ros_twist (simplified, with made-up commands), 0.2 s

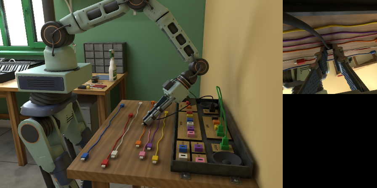R 422 -84 26, -65 -31 -69, 37 -93 6, 15. Base. Camera 542 -921 384, -17 94 -29, 98 17 -1

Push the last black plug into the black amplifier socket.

twist: {linear: {x: 0.004, y: -0.001, z: 0.113}, angular: {x: 0.67, y: -0.18, z: 0.29}}
gripper: {position: 0.000}
cmd_vel: {linear: {x: 0.000, y: 0.000}, angular: {z: 0.00}}
